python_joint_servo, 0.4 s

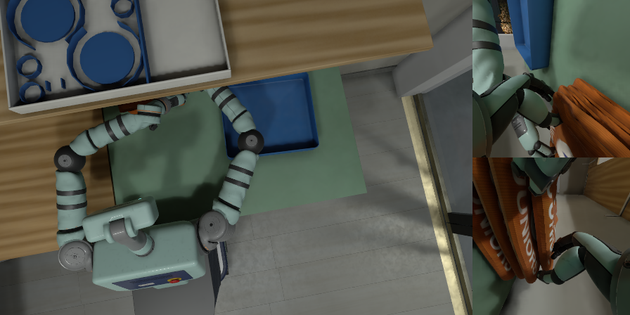R joints 101 60 -68 67 140 -38 -83, 792 -147 78, 72 18 -67, -1 97 26, 35, tips 12 15 104, 18 63 105, 3 63 105. L joints 125 25 -82 73 89 -58 -5, 661 -153 79, 67 12 -73, -1 99 15, 36, tips 12 -15 104, 18 -63 105, 3 -64 105. Torso joints 69. Base. Camera 251 -312 1244, 11 -2 -99, -17 -99 0
right.servo_j([1.767, 1.045, -1.194, 1.176, 2.451, -0.656, -1.450])
right.gripper.move(0.035)
right.move_thumb(0.012, 0.015, 0.104)
right.move_index(0.018, 0.063, 0.105)
right.move_middle(0.003, 0.063, 0.105)
left.servo_j([2.190, 0.435, -1.429, 1.275, 1.555, -1.004, -0.091])
left.gripper.move(0.036)
left.move_thumb(0.012, -0.015, 0.104)
left.move_index(0.018, -0.063, 0.105)
left.move_middle(0.003, -0.064, 0.105)
torso.move(0.069)
base.move(0.000, 0.000, 0.000)

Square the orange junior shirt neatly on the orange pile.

right.servo_j([1.764, 1.046, -1.198, 1.192, 2.438, -0.631, -1.439])
right.gripper.move(0.015)
right.move_thumb(0.014, 0.033, 0.101)
right.move_index(0.018, 0.052, 0.103)
right.move_middle(0.003, 0.057, 0.104)
left.servo_j([2.185, 0.444, -1.428, 1.280, 1.568, -1.009, -0.110])
left.gripper.move(0.000)
left.move_thumb(0.015, -0.044, 0.096)
left.move_index(0.018, -0.043, 0.100)
left.move_middle(0.003, -0.051, 0.102)
base.move(0.000, 0.000, -0.001)
